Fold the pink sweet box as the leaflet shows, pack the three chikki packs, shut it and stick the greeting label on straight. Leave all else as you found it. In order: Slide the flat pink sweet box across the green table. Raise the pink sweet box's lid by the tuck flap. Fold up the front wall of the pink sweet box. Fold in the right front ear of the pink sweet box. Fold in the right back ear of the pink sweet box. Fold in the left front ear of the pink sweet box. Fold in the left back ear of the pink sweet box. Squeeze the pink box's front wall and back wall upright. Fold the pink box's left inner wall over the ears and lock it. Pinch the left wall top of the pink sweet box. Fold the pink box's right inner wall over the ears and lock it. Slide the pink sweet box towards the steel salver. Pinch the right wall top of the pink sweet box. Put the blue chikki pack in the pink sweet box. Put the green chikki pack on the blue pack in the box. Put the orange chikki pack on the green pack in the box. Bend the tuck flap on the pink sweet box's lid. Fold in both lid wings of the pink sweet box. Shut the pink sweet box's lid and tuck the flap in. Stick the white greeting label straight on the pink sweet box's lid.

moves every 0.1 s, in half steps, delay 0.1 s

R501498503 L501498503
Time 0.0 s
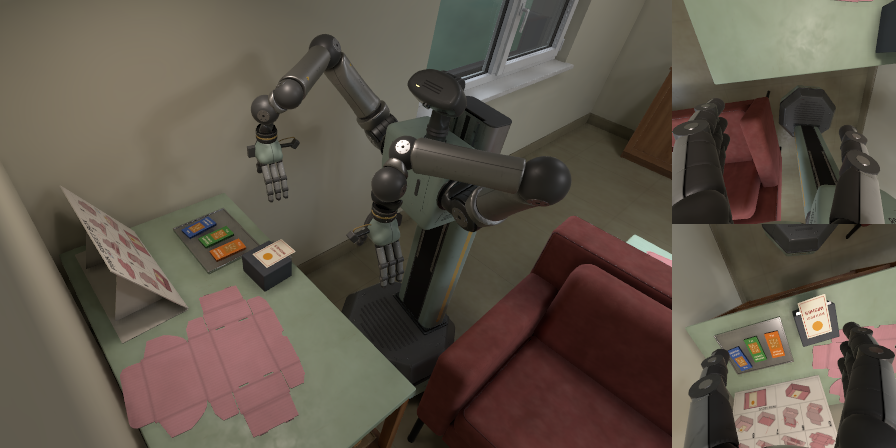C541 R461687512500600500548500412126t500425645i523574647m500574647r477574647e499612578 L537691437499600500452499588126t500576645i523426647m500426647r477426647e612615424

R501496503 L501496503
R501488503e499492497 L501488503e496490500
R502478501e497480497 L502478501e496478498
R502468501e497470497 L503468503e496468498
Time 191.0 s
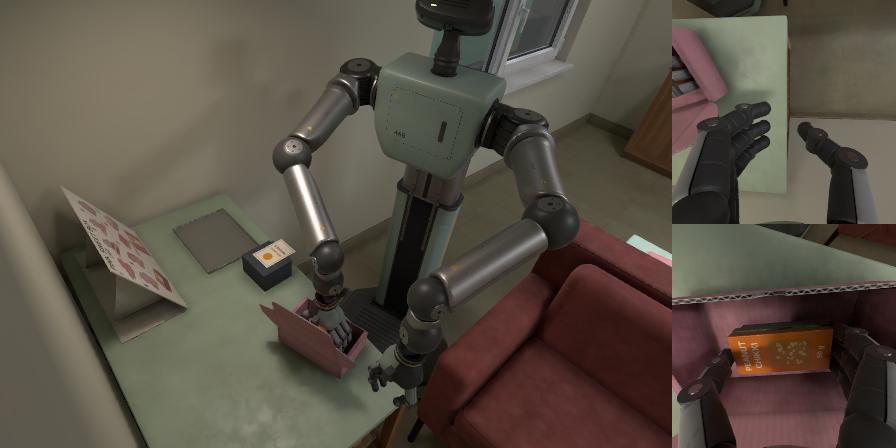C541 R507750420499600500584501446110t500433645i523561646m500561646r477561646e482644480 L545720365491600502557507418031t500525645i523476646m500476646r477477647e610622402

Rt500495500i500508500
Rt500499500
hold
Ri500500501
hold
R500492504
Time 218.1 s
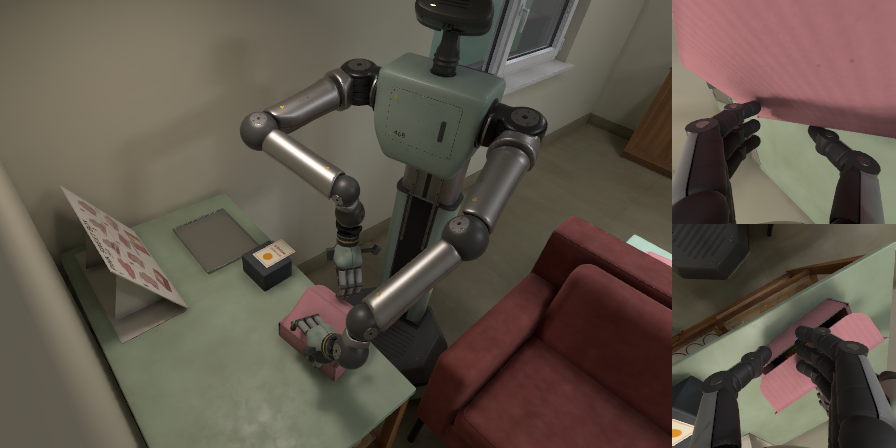C541 R519728445499597476531477408028t500476645i523522647m500522647r477521646e460637497 L496739408456570557526570434056t500538645i523465647m500464647r477465647e580649418

R495524496483500514500r500502501 L498498510503504497500i500499500
R494522493483500514500 L501498507503502497500
R493522491482500516500
R490520487480500517500r500503501 Li500499500
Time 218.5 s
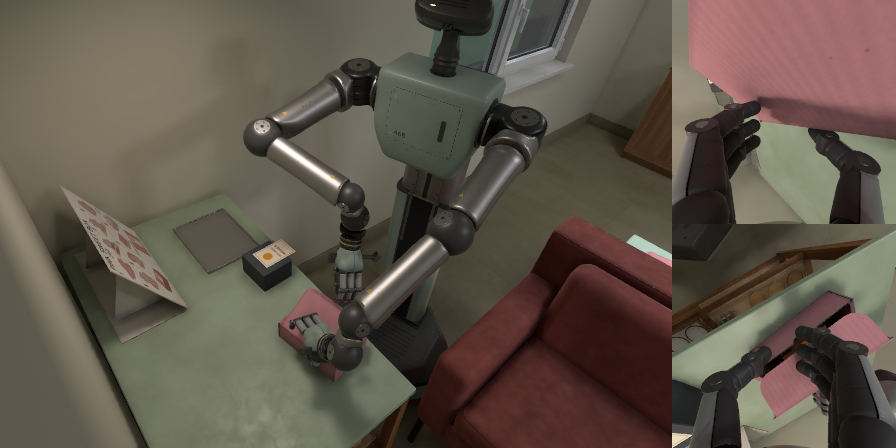C541 R518733444490593464535470411028t500476645i523522647m500522647r477520646e462641496 L495739409460569560526571435056t500538645i523465647m500464647r477465647e574650422

R488518486480500517500e513514490
R487516486480502517500e514512488
R486514483480502517500r500505502 Lt500499501
R488512488486500513500 L504500506498500504500
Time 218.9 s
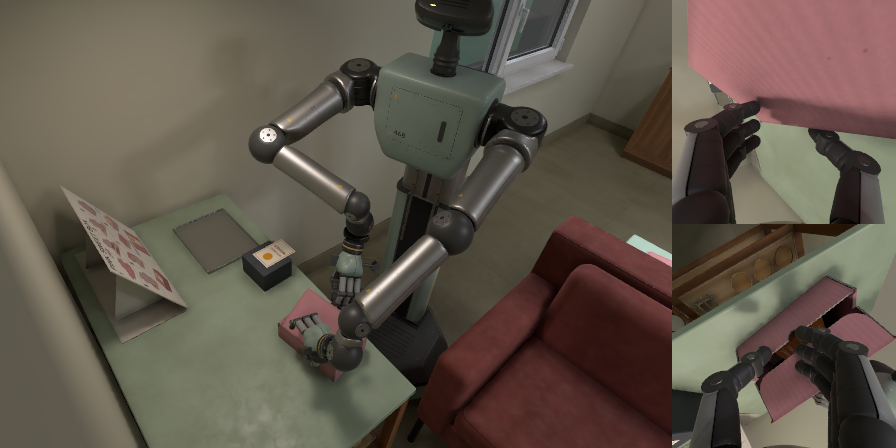C541 R515737440478584450539461417028t500476645i523522647m500522647r477520646e465645494 L495739409460569560526571435056t500538645i523465647m500464647r477465647e573650423

R495512496493500506500r500506502 L505502509493500506500
R502514501500500500500 L507502509491500507500
R505514504 L509504510491500507500t500499500
R504514506503500497500r500506502 L507506509493500506500
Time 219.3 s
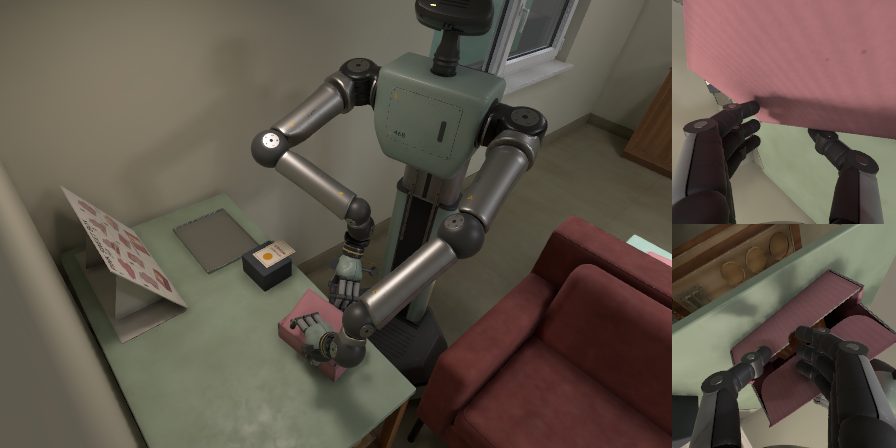C541 R515740439475581447541459419028t500476645i523522647m500522647r477521646e467647493 L496740410457570556523569431055t500538645i523464646m500464647r477465647e578649419

R506512507504500495500 L505510509
R506510507507502494500 L503512508
R506508507507500494500 L503514508
R505506504507500494500 Lt500501500
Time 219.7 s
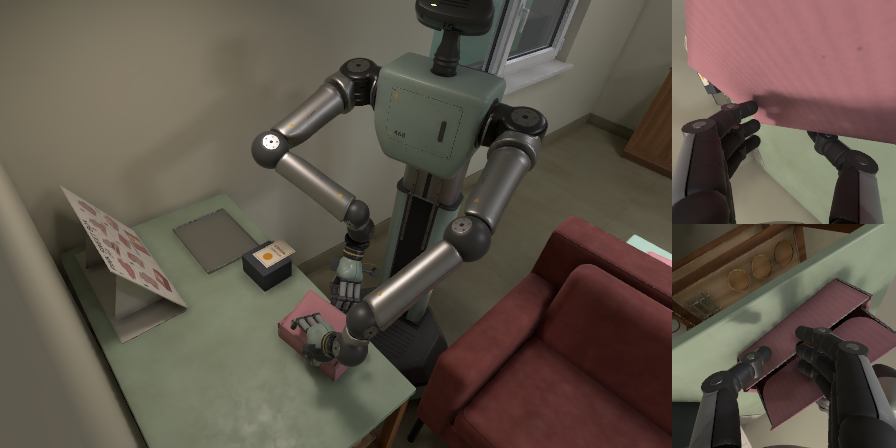C541 R516743441477583450539461417028t500476645i523522647m500522647r477523647e466649494 L496741410455571555522568430055t500537645i523462646m500464647r477465647e581649417

Rr500504500 Li500503500
Rr500503500 L504506506
Li500504500
Li500505500
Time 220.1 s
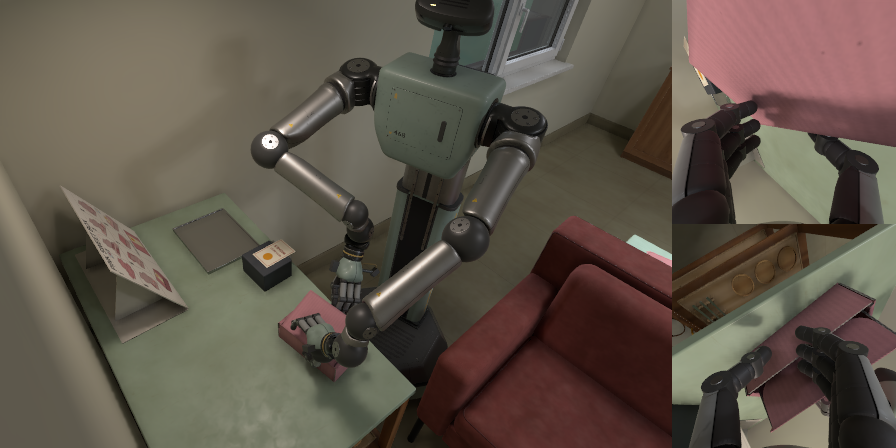C541 R516744442479585451539462416028t500476645i523522647m500522647r477523647e466649494 L496741410455571555522568430055t500537645i523461647m500464647r477465647e581650418

Rr500502500 L505506509497500501500
R500498500 L505508509493500506500t500501499i500506500
R501496507 L507508509488500508500
R503488528503496503500 L508508508484500511500i500507500
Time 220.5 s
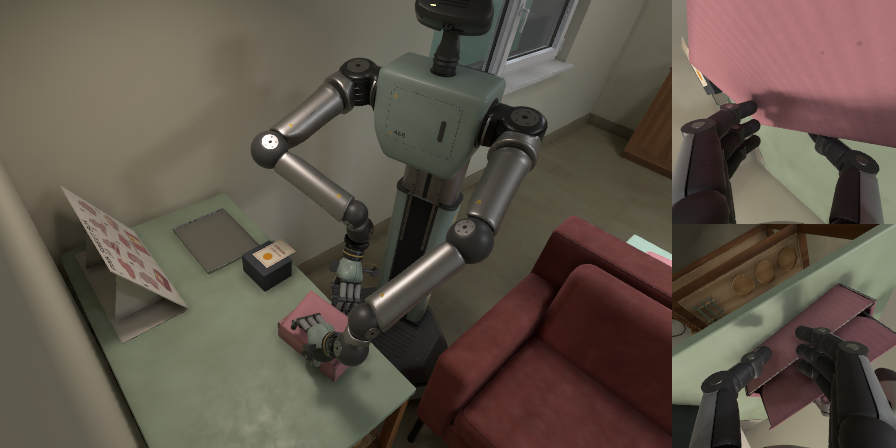C541 R517744442479585452539462416028t500476645i523522647m500522647r477523646e466649494 L496742410453571553520567428055t500537645i523462646m500464647r477465647e583650416

R492476544506490507500r500502501e488480503 L506508507481500514500t500502500
R457460549510482511500r500500501 L506506507478500517500i500507500e555518482
R426450545516476513500r500498500 L506504507477500518500i500508500e559520484
R414446544519474517500 L505506504474500519500t500500501
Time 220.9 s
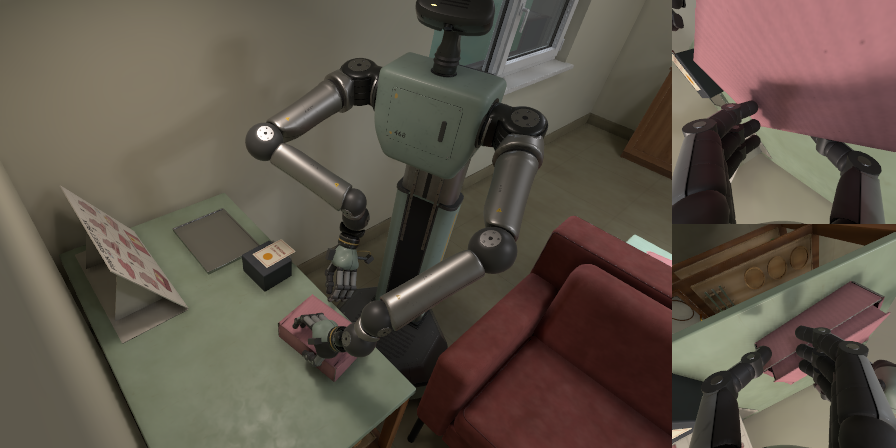C541 R511737450478586454549469418028t500476645i523522647m500522647r477524647e462644496 L496742411446572544513559420056t500538644i523463647m500464647r477465647e594651412

R409444544519474517500 L505506504473500521500
R412444543519474517500 L505504504473500523500
R412446543519474517500 L506504502474500519500t500499500i500507500
R412446543519474517500e461440581 L504508502478500515500
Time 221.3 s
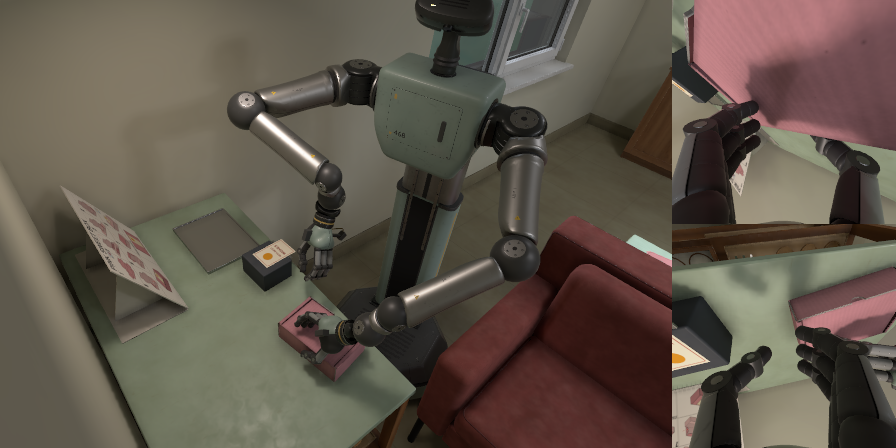C541 R492726460476589462567487427028t500476645i523522647m500522647r477523647e449630510 L496742411435569531505545411056t500538645i523463647m500464647r477465647e606654409

R421454536517476516500e471450568 L503512503484498511500
R455474520e486472538 L503514503489498506500i500509500
L504506502497498497500i500510500
L509476495517496477500
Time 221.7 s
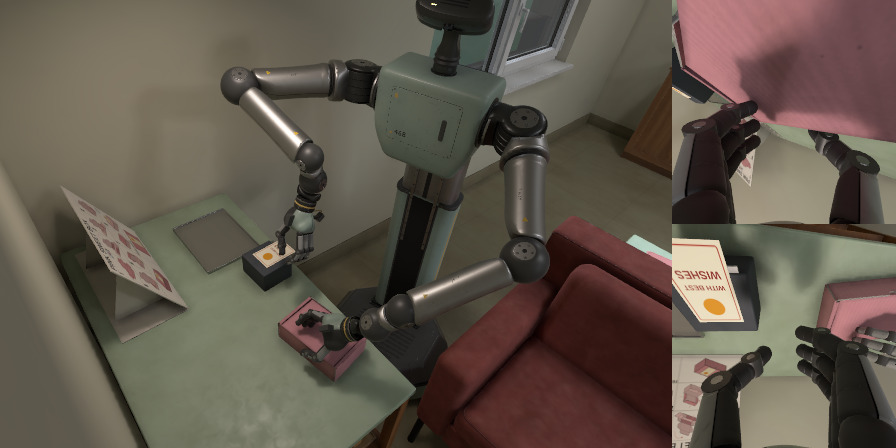C541 R479718466473591467577499436028t500476645i523522647m500522647r477523647e443620525 L497741411430567526503539408056t500538645i523462647m500464647r477465647e612655409

L523446488527488462500i500510499
L548434475515474461500i500501499
L577448468499466461500i500495500
R505496504 L590456462493462460500i500493500
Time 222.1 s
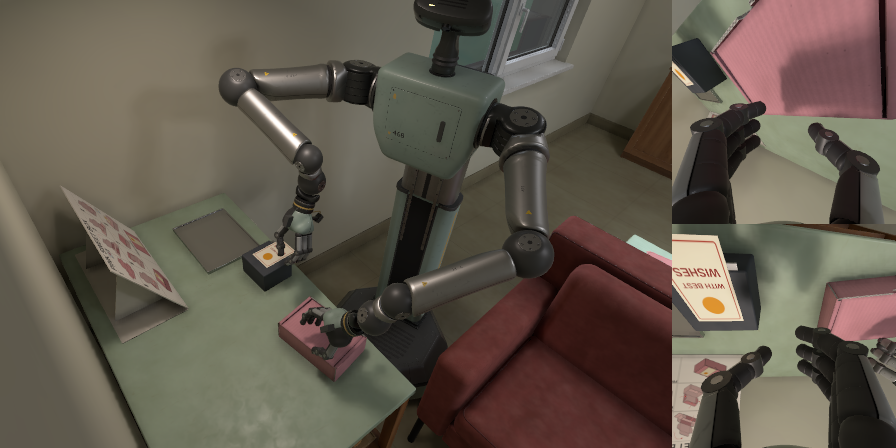C541 R478719466473591467576499436028t500476645i523522647m500522647r477523647e443620524 L504732407446579528527548416056t500538645i523470646m500464647r477465647e610647406

L589460460491460461500e526444485
L586462456491460461500
L575466462491464466500
L542480479494480478500
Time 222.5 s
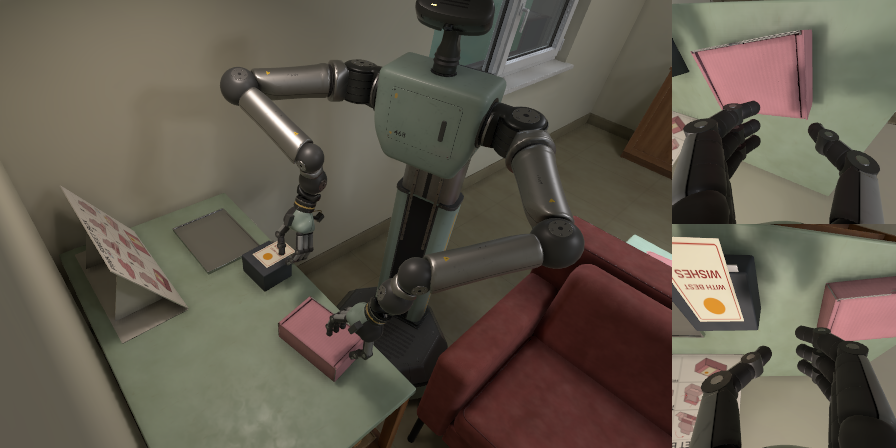C541 R479718466473591467576499435028t500476645i523522647m500522647r477523647e443620525 L523725399464593510560531427056t500538645i523464646m500464647r477465647e618636403

L514492493
hold
L501498503500500500500
hold
hold
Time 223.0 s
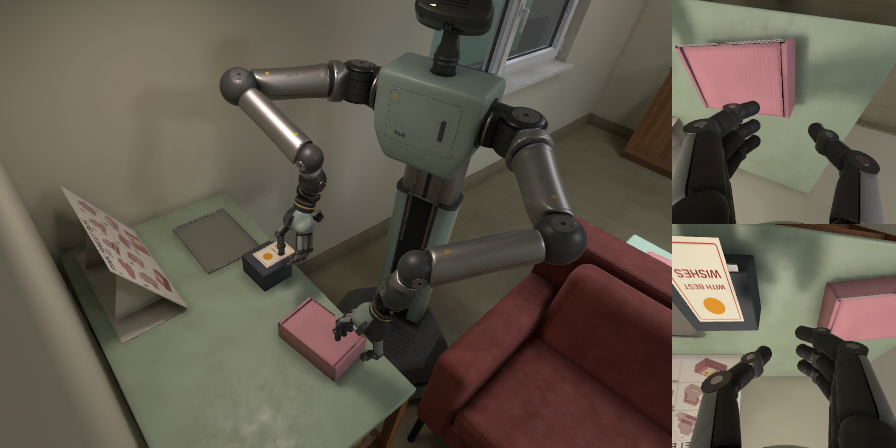C541 R479718466473591467576499435028t500476645i523522647m500522647r477523647e443620524 L526723397470595507566526430056t500538645i523464646m500464647r477465647e618633402

hold
R501498503
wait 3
B498500494
B492501481
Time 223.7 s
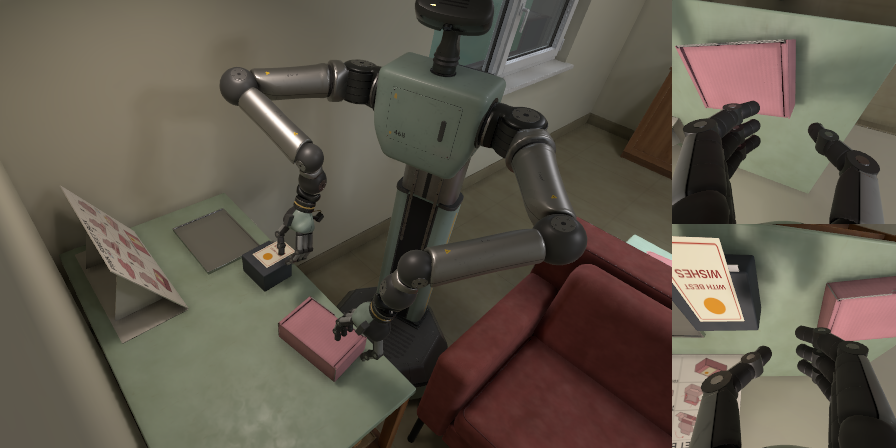C541 R478718466473591467576499435028t500476645i523522647m500522647r477523647e443620525 L526723397470595507566526430056t500538645i523464646m500464647r477465647e618633402

B483502464
B476503450
B471504439
B469505433
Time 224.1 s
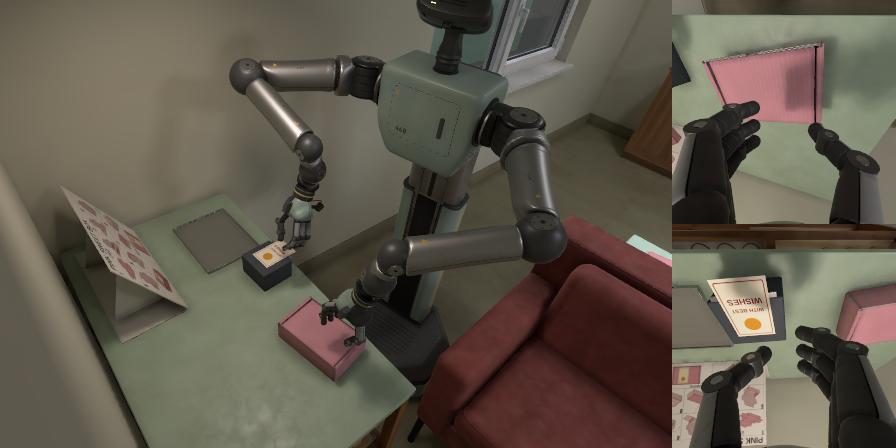C541 R476718485469591471568500427028t500476645i523522647m500522647r477523647e446620543 L515723410471595511557526423056t500538645i523464646m500464647r477465647e610633404

B468505432
B470505436
B474504444
B481503458
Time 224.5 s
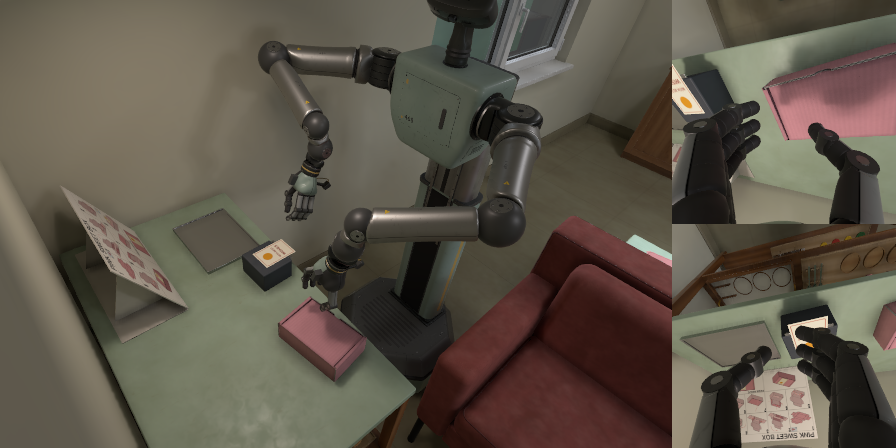C541 R478718517464591477552499415028t500476645i523522647m500522647r477523647e460620580 L502723436473595516541526413056t500538645i523464646m500464647r477465647e592633412

B488502473
B495501488
hold
hold
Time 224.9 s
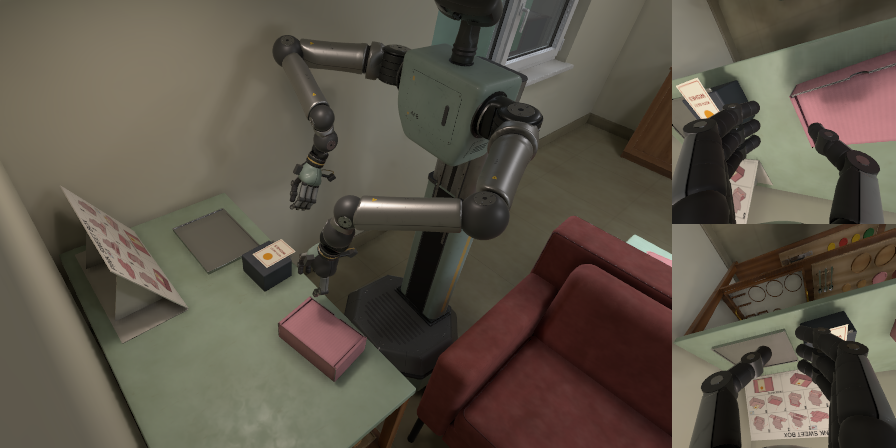C541 R480718528463591480546499411028t500476645i523522647m500522647r477523647e469620595 L498723446474595517535526410056t500538645i523464646m500464647r477465647e585633416

hold
R505496504
hold
hold
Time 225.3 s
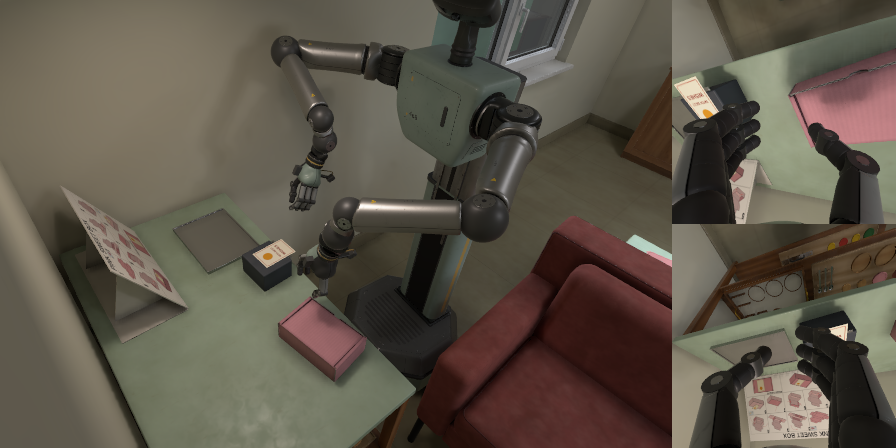C541 R480718527463591480547499412028t500476645i523522647m500522647r477523647e469620595 L498723445474595518535526410056t500538645i523464646m500464647r477465647e585633415

hold
R501500498498502499500 L504498495r500501500
R506504487482518497500t500496500i500504500m500504500r500503500 L518496473505496498500t500496500i500504500m500504500r500504500
R508508475465534491500t500493500i500507500m500507500r500506500 L532494446511492496500t500493500i500507500m500507500r500507500
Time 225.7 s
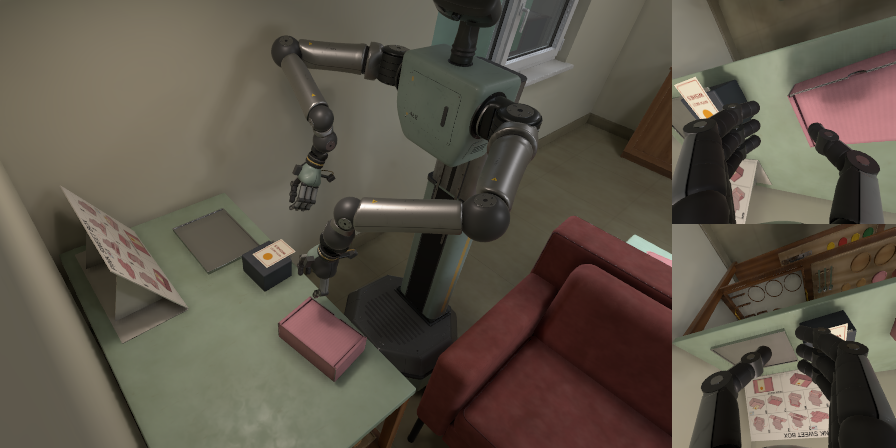C541 R480718527463590479545497411028t500476645i523522647m500522647r477523647e469620595 L499723444474595518535527410056t500538645i523464646m500465647r477465647e586633415

R511512470455540489500t500492500i500509500m500508500r500508500 L540494432513488495500t500490500i500510500m500510500r500510500
R511512470453542488500 L540492432513488495500t500489500i500510500m500505500r500505500
R511512470453542488500t500496500e512544544 L540492432512490492500t500495500i500505500m500505500r500505500
R511512470455540489500 L537494435512490492500t500495500i500504500m500505500r500504500
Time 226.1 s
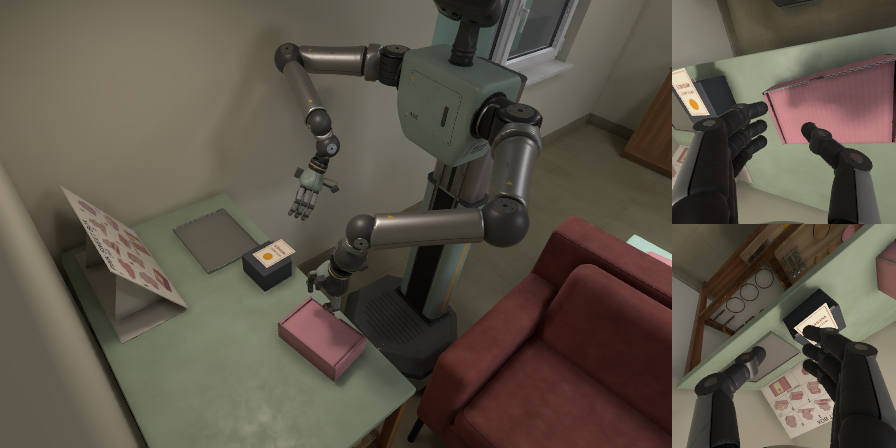C541 R482721520461584462515465408043t500469645i523530647m500530647r477530647e470629604 L507722430476594525544533416038t500528645i523474646m500473647r477473647e594632412

R510512472458538491500 L537494433511488494500t500494498m500505499r500505499
R508510475463536491500 L538494431513488495500t500498500i500501500m500501500r500501500
R509508478465532491500 L537492433513490495500t500497499i500501500m500502500r500502500
R509508480466528492500 L539492434511490494500t500501500m500500501r500500501
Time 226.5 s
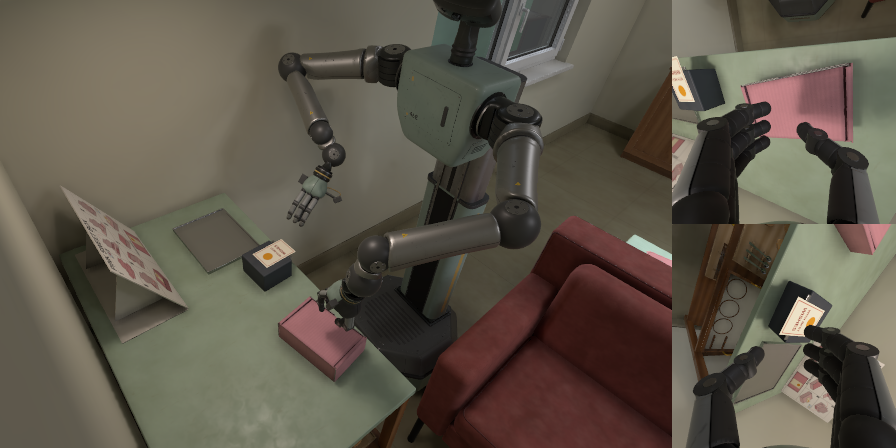C541 R483724513454574451487439421045t500468645i523531647m500530647r477531647e472638610 L515721415479592532552539424030t500524644i523477646m500477646r477477646e599632410

R506506481470526494500 L538492436511490494500e490488502
R506508481472526494500e502536466 L537492435511490494500t500501501
R506508481472524494500e505548459 L535494433512488492500
R505508483474524495500e507554453 L535496439511490494500m500500499r500500499e457490514
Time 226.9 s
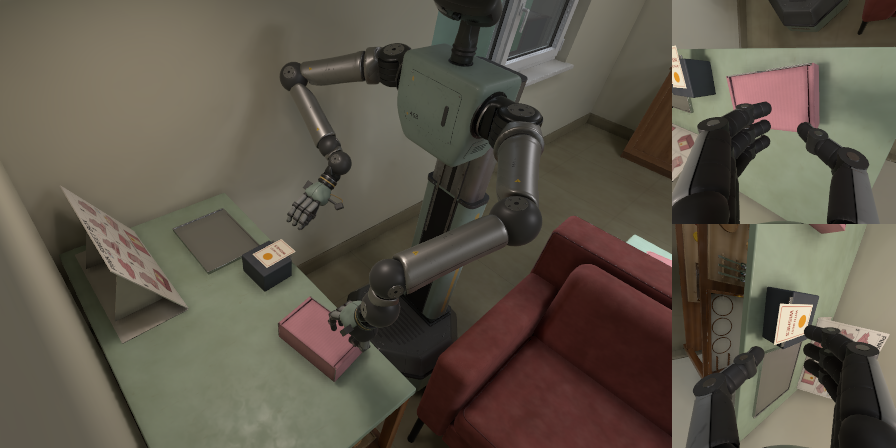C541 R485726509447565446469426440045t500468645i523531647m500530647r477531647e473645608 L523720401480590539559543431030t500525645i523477646m500477647r477477647e598630410

R504506485474522495500e509554447 L519492465505494498500e470488509
R506506487476520496500e515556454 L509494489
R502502494486514498500
R503498499 L503498503500500500500
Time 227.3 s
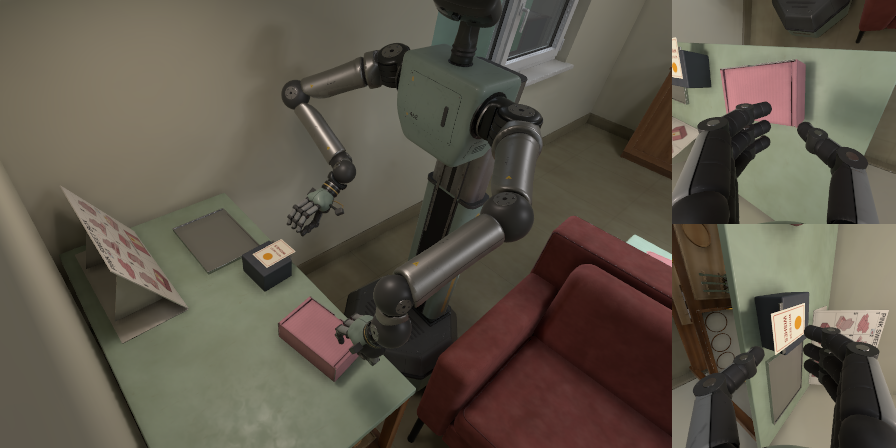C541 R485728505442558443459419459045t500468645i523531647m500530647r477531647e476657598 L527719393480589542563544436030t500525645i523477646m500477646r477477646e594628411

L500498504
hold
hold
hold
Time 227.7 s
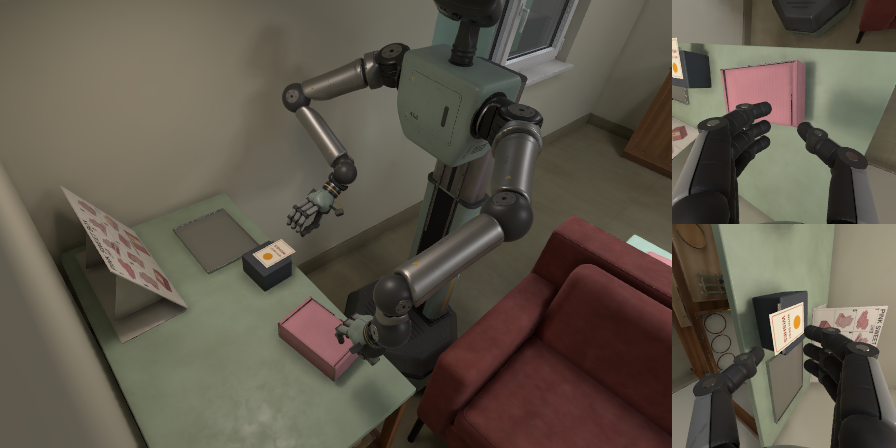C541 R485728505441558444459418460045t500468645i523531647m500530647r477531647e476658596 L527719394480589542562544436030t500525645i523477646m500477646r477477646e594628411

hold
R505498504 L505496504
hold
hold
R503498503 L500498504
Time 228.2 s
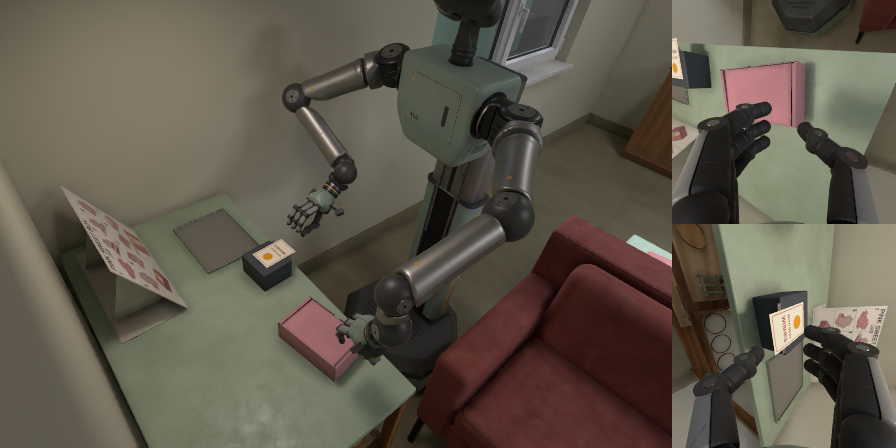C541 R485728505441557444459418460045t500468645i523531647m500530647r477531647e476659596 L527719394480589542563544436030t500525645i523477646m500477646r477477646e595628411

hold
R496512498t500504500i500497500m500496500r500496500e506510516
R484538491t500507500i500493500m500492500r500492500e516526529
R476554485t500510500i500490500m500489500r500489500
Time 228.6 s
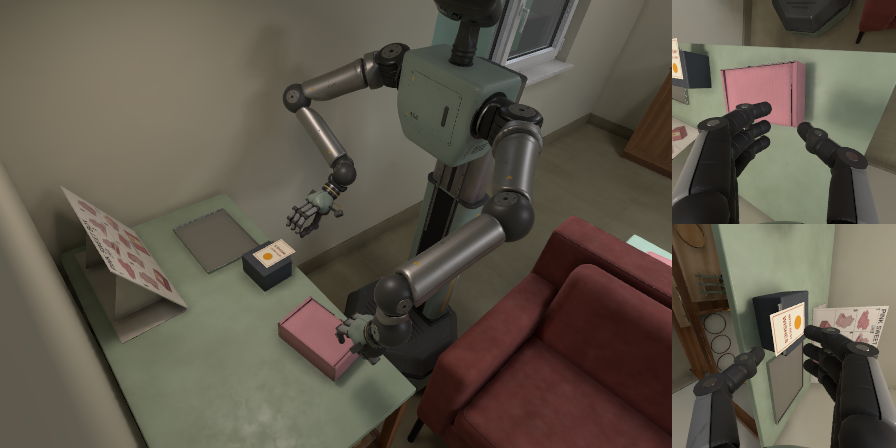C541 R484730504441557444459418460042t500469645i523530647m500529647r477529647e477659597 L527719394480589542562544436030t500525645i523477646m500477646r477477646e594628411

R471550481t500512500i500488500m500489500r500488500
R470532478t500506500i500495500m500494500r500494500
R473516477t500506500i500495500m500495500r500495500
R481504483t500503499i500499499m500498499r500498499
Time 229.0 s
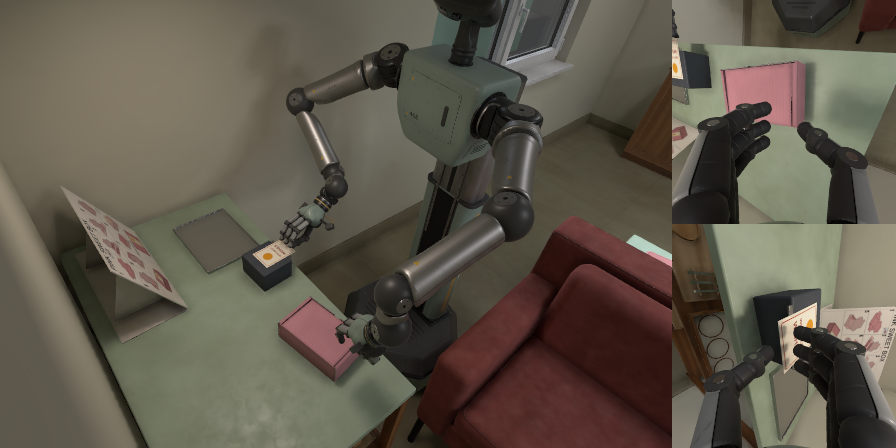C541 R478739500441557444459418460021t500479645i523520647m500518647r477518647e479664600 L527719394480589542563544436030t500525645i523477646m500477646r477477646e594628411

R491498492t500506498i500497499m500496499r500496499
Rt500502500i500497500m500499500r500499500
Rt500503499i500499500m500498499r500498499
R503498503t500499501i500501501m500501500r500501500
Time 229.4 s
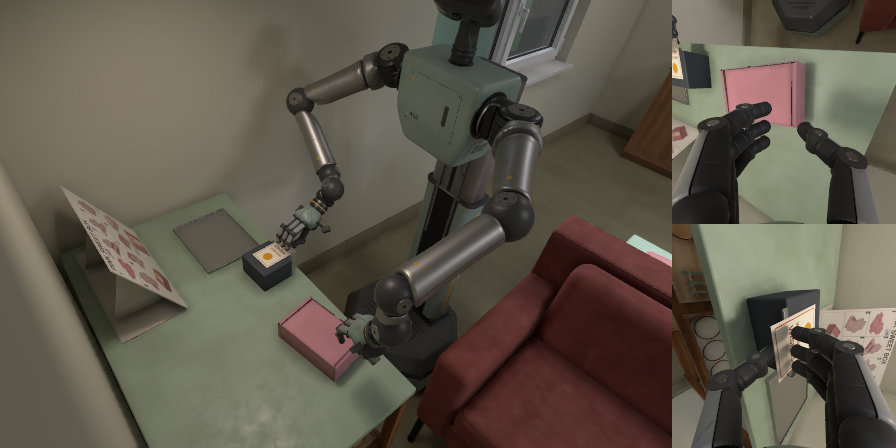C541 R475739498441558444459418460015t500483644i523517646m500515646r477516646e479664600 L527719394480589542562544436030t500525645i523477646m500477646r477477646e595628411

R502498501i500499500
R499500497
R499500497
hold
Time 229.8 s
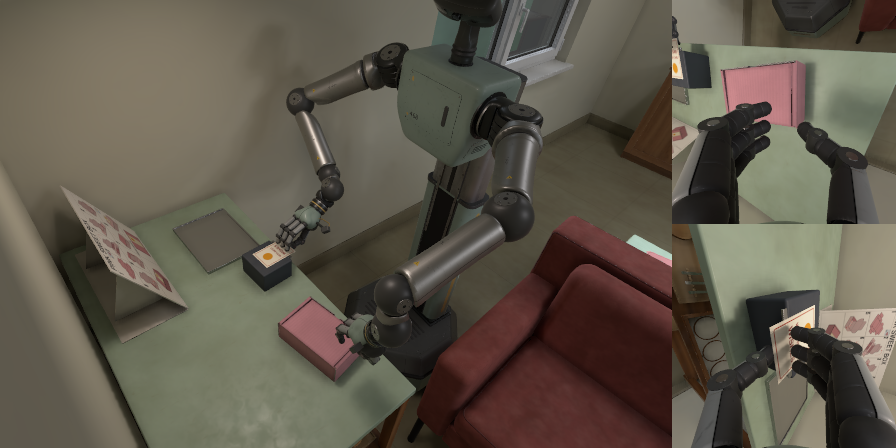C541 R475740497441558444459418460016t500482645i523516646m500516646r477516646e480664600 L527719394480589542562544436030t500525645i523477646m500477646r477477646e595628411

hold
Rt500506500i500497501m500497501r500497501
Rt500508499m500494498
Rt500508498i500497500m500493498
Rt500509497i500497499m500493497r500497499
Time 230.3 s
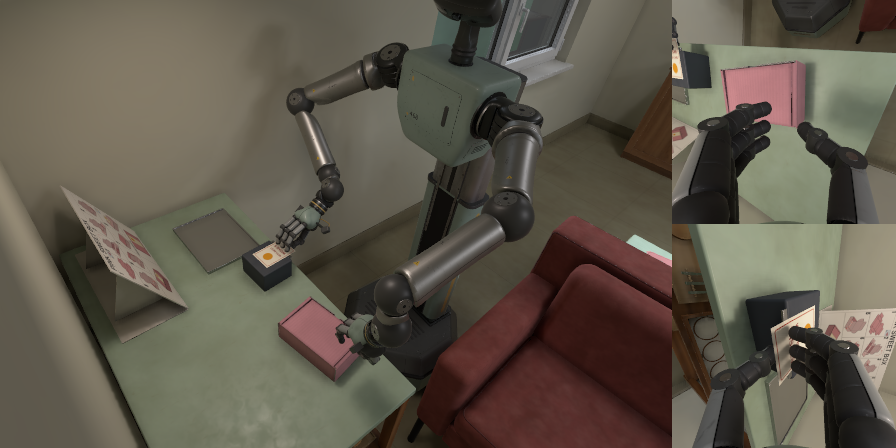C541 R475740497441558444459418460008t500487645i523514647m500512646r477514647e480664600 L527719394480589542562544436030t500525645i523477646m500477646r477477646e595628411

Rt500509497m500494498
Rt500508498m500494498
Rt500508498i500499500m500494497r500499500
hold
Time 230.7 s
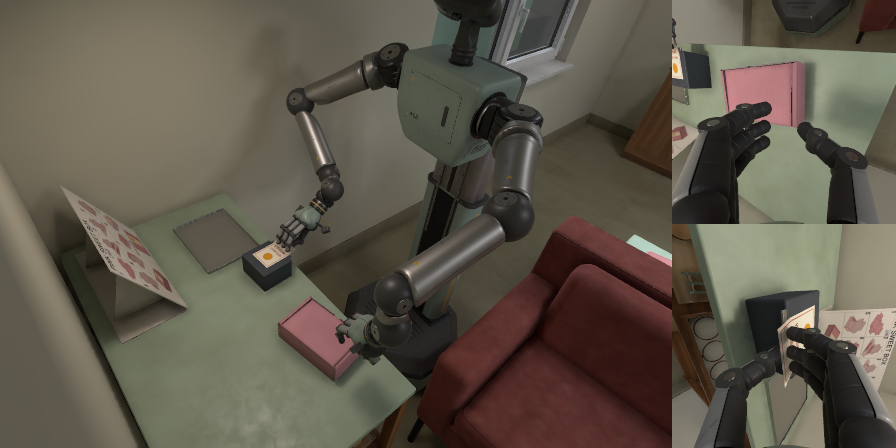C541 R475739497441558444459418460000t500493643i523512646m500510645r477512646e480664600 L527719394480589542562544436030t500525645i523477646m500477646r477477646e595628411

Rt500508497
Rt500509496r500497500
Rt500510495i500498500m500494498
Rr500496500
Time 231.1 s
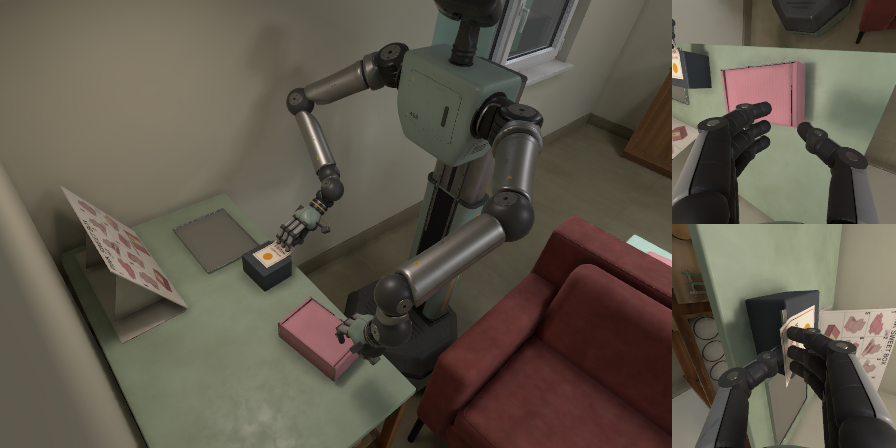C541 R475739497441558444459418460000t500495643i523512647m500511645r477512647e480664600 L527719394480589542562544436030t500525645i523477646m500477646r477477646e594628411

R501496503t500510494i500497500r500496499
R501482503e495490502
R501466503e491482507
R503450503t500500499i500500499r500500499e491478516
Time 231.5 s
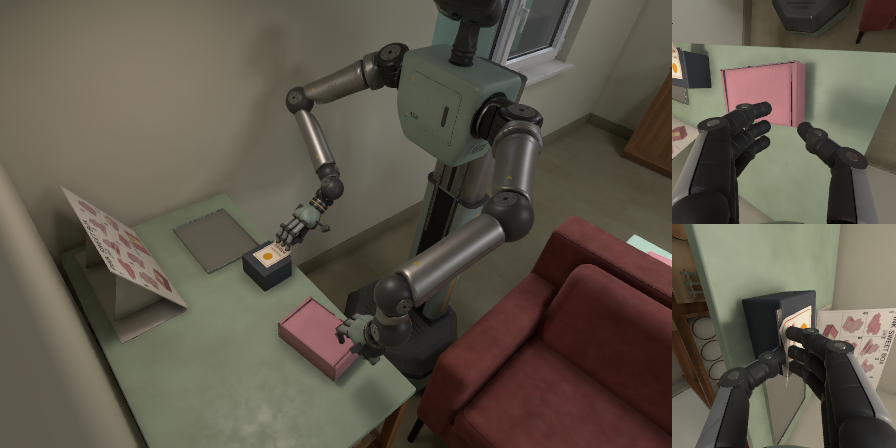C541 R475737497441557444459418460000t500497642i523510647m500511645r477511647e479663600 L527719394480589542562544436030t500525645i523477646m500477646r477477646e594628411

R505436504t500499500e492476523
R501424503t500497501i500502500e493474527
R503420497
R509422480
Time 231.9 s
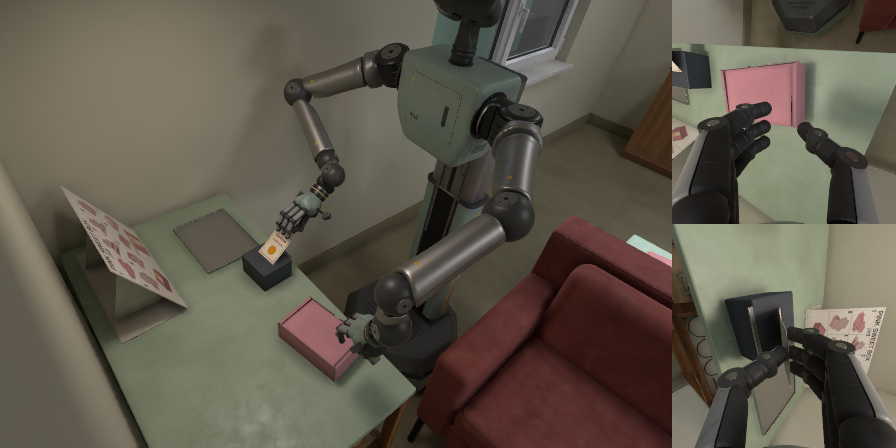C541 R475723497441558444459418460000t500495642i523511646m500509645r477511646e477658604 L527719394480589542562544436030t500525645i523477646m500477646r477477646e595628411

R519434460500498500500t500502500m500495498
R529460432500496500500e511538455
R539488410500496500500e512546420
R542500398500496500500e518550403
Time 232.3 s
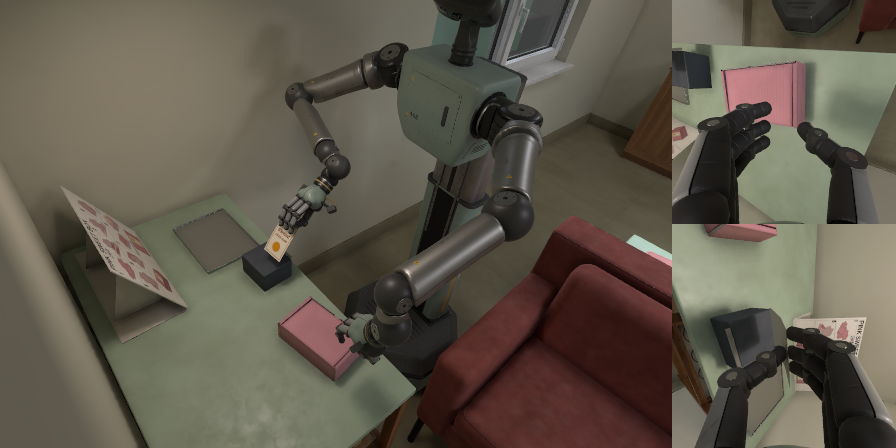C541 R480712486442558443459418459000t500495643i523511646m500509645r477511646e478661603 L527719394480589542562544436030t500525645i523477646m500477646r477477646e594628411

R543504399500494500500e524548404
R540502402e529540408
R543502401498494499500
R543502401
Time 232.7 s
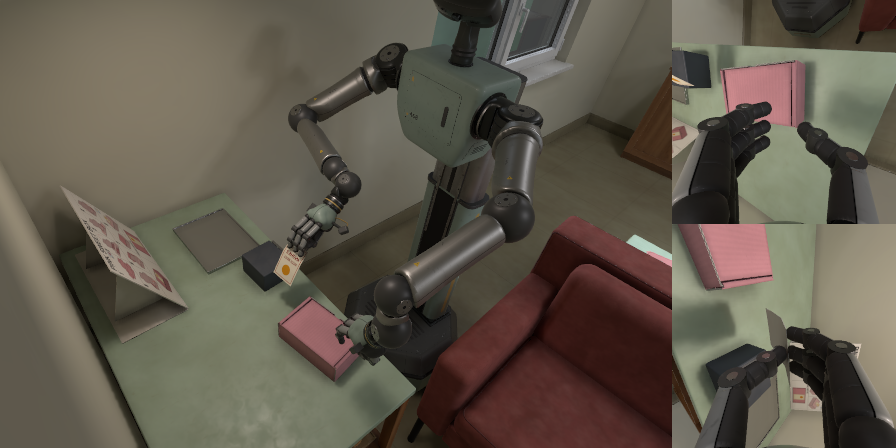C541 R488713463444558441460418458000t500495643i523511646m500509645r477511646e483670582 L527719394480589542562544436030t500525645i523477646m500477646r477477646e595628411

R540502402499496502500
R541502400500494500500
R540502402500494500500
R542502403498494499500
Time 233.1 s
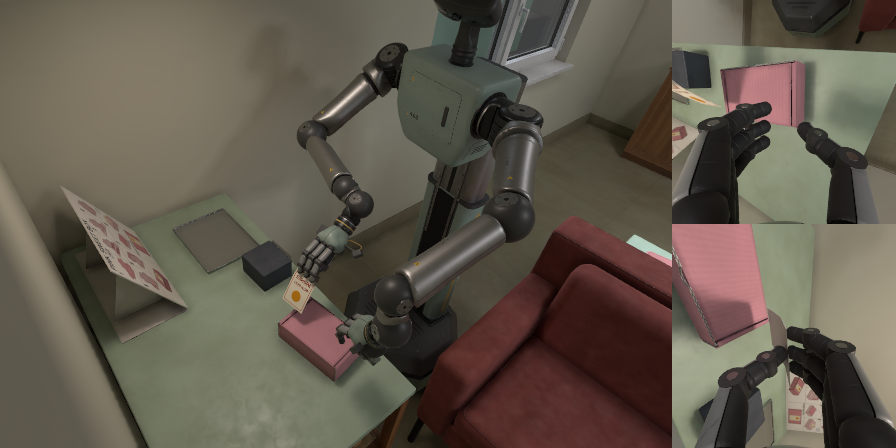C541 R497714441446558439462418456000t500495643i523511646m500509645r477511646e492674561 L527719394480589542562544436030t500525645i523477646m500477646r477477646e595628411

R539500410
R524498445
R509498484500498500500
hold
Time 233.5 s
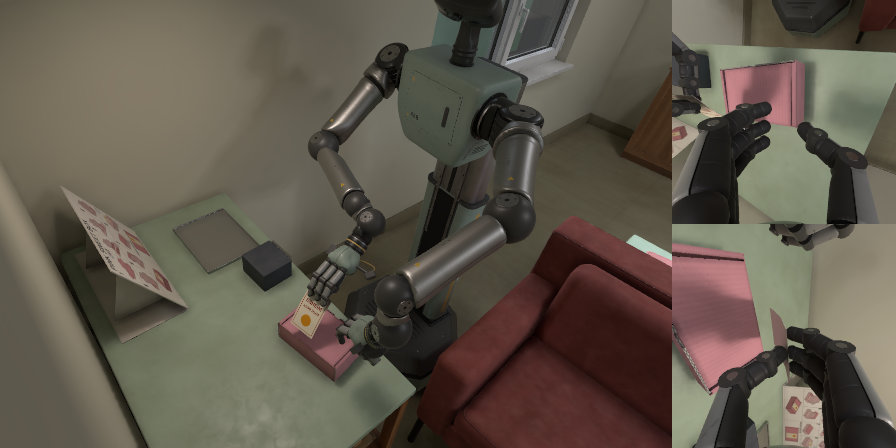C541 R504714425447558438463418456000t500495643i523511646m500509645r477511646e502674545 L527719393480589542562544436030t500525645i523477646m500477646r477477646e595628411

hold
hold
hold
R499498502
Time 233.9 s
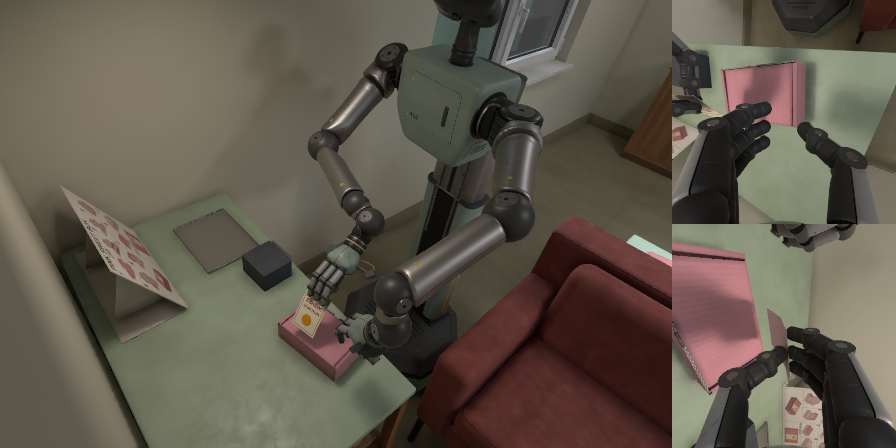C541 R504714425448558437463418455000t500495643i523511646m500509645r477511646e502674546 L527719394480589542562544436030t500525645i523477646m500477646r477477646e595628411

hold
hold
R498498504
hold
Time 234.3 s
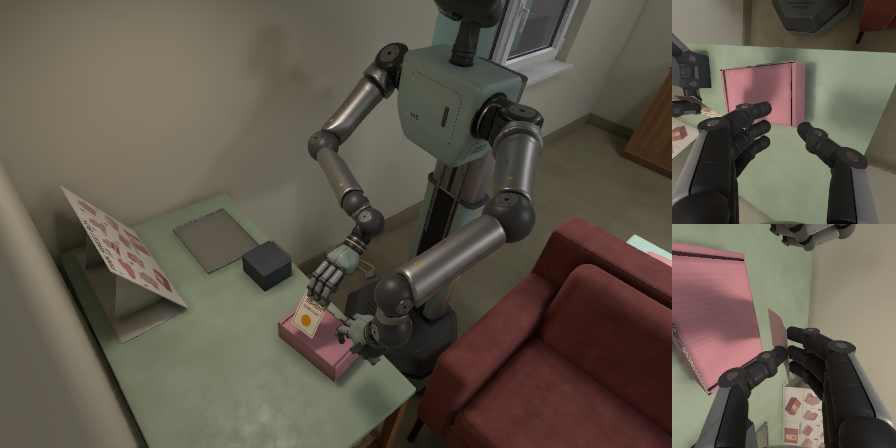C541 R504714425448558437463418455000t500495643i523511646m500509645r477511646e501674546 L527719394480589542562544436030t500525645i523477646m500477646r477477646e595628411

hold
R504512502e499494493 L499500508
R508528501500498500500e501496492 L495502511
R506534501 L493502512
R504534502 L492500509
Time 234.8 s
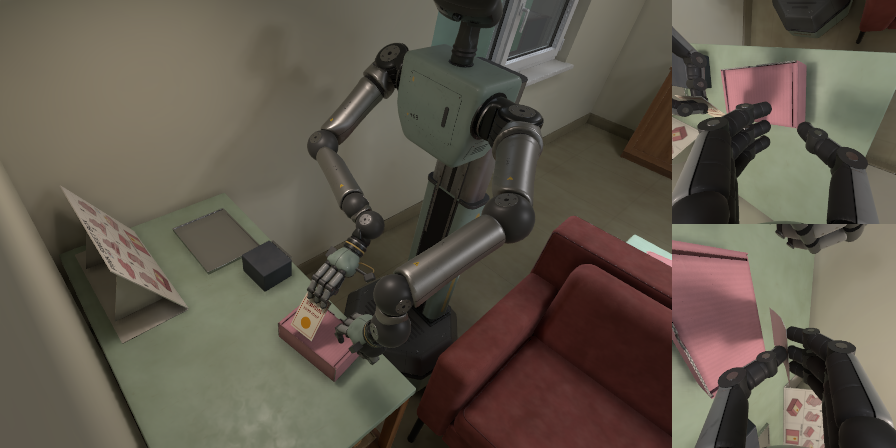C541 R504717425448558437464418455000t500495643i523511646m500509645r477511646e501673545 L526720394480589542563544436030t500525645i523477646m500477646r477477646e595628411

R500528504 L493500510
R502522505 L493502512500498500500
R507516509 L493502512
R512516514 L493502510
